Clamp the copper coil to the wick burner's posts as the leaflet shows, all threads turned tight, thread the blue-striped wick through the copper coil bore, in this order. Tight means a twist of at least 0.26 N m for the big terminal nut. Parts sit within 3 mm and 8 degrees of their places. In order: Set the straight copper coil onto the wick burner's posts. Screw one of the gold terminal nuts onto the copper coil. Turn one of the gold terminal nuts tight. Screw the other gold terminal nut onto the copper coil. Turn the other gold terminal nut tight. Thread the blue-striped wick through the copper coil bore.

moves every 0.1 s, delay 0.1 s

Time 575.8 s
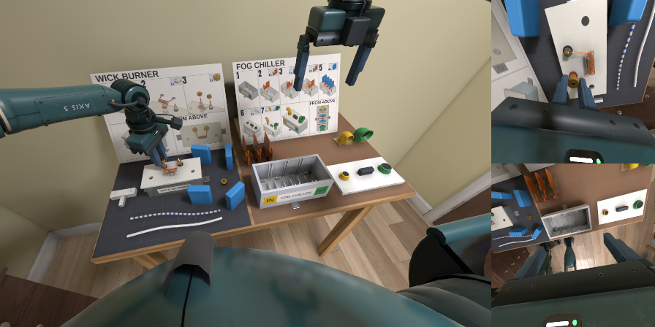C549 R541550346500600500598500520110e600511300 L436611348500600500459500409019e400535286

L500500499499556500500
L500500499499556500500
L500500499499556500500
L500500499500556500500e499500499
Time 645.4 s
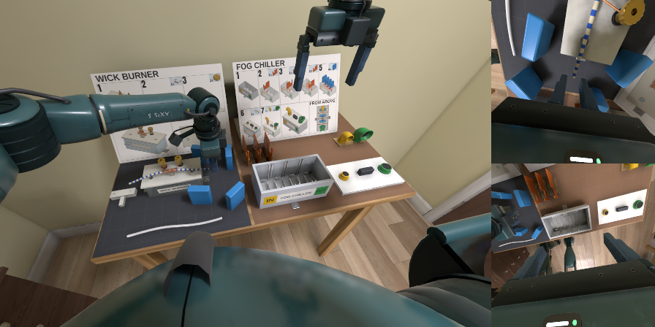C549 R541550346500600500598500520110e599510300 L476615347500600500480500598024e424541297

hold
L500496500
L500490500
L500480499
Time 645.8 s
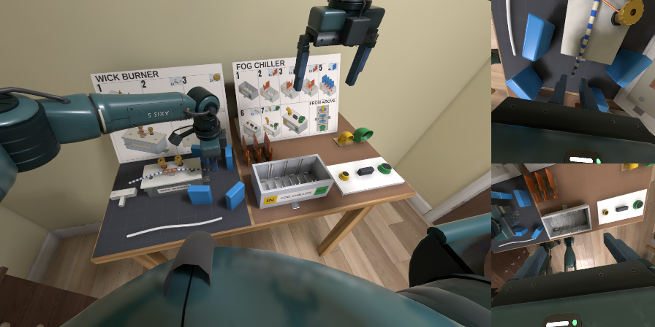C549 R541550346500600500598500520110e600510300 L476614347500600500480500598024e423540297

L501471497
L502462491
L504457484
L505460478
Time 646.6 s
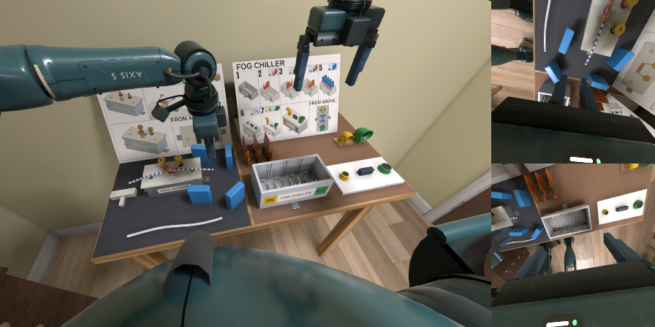C549 R541550346500600500598500520110e600510300 L479589335500600501480499598024e417526293

L500498498
hold
hold
hold
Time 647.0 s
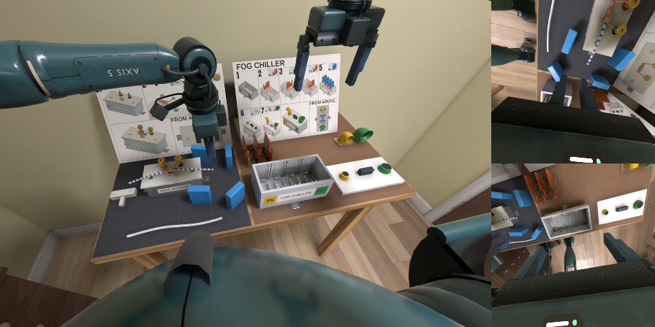C549 R541550346500600500598500520110e600510300 L479588335500600500480500598024e417525293

hold
hold
hold
hold
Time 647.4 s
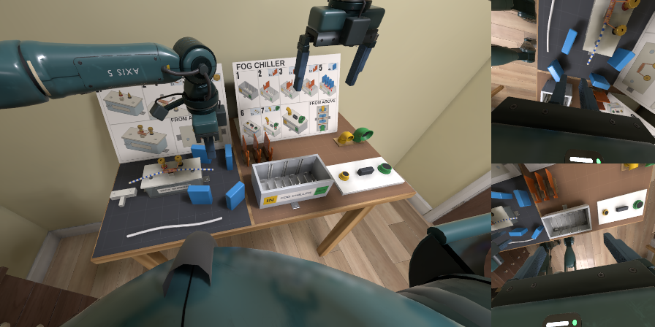C549 R541550346500600500598500520110e599510300 L479588335500600500480500598024e417525293

hold
hold
hold
hold
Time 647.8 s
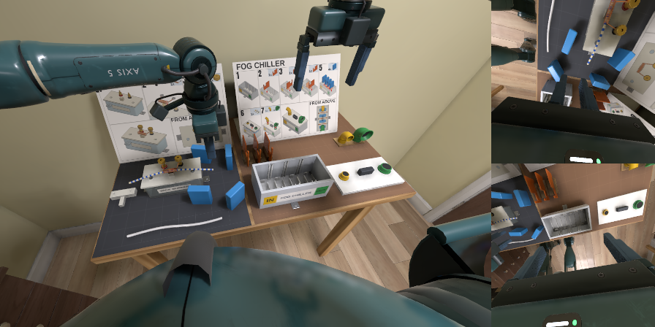C549 R541550346500600500598500520110e599510300 L479588335500600500480500598024e417525293

done
